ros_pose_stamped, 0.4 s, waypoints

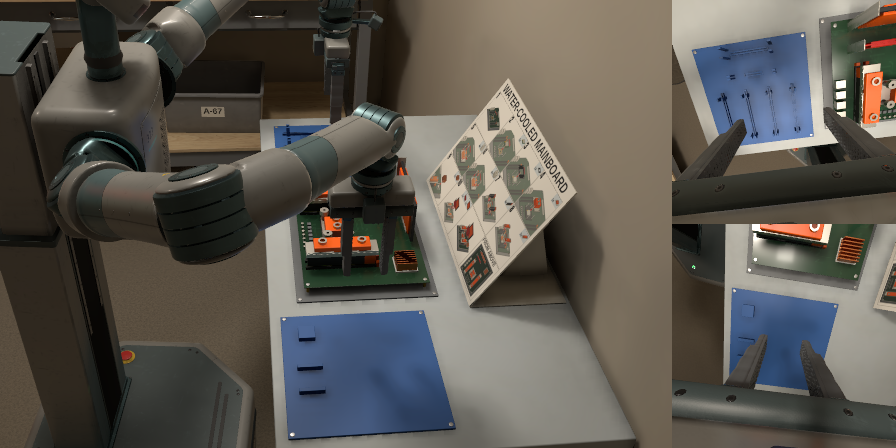R 517 -271 1030, 0 0 -100, 99 11 0, 50. L 459 276 1028, 0 0 -100, 11 -99 0, 117. Base. Camera 444 -1229 1863, 2 79 -61, 100 0 4
right_pose: {position: {x: 0.5175, y: -0.2711, z: 1.0301}, orientation: {x: -0.668, y: -0.744, z: 0.000, w: 0.001}}
right_gripper: {position: 0.0504}
left_pose: {position: {x: 0.4586, y: 0.2765, z: 1.0285}, orientation: {x: 0.998, y: 0.057, z: -0.001, w: 0.001}}
left_gripper: {position: 0.1174}
base: {forward: 0.0000, left: 0.0000, turn_left: 0.000}

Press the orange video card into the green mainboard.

finished: true
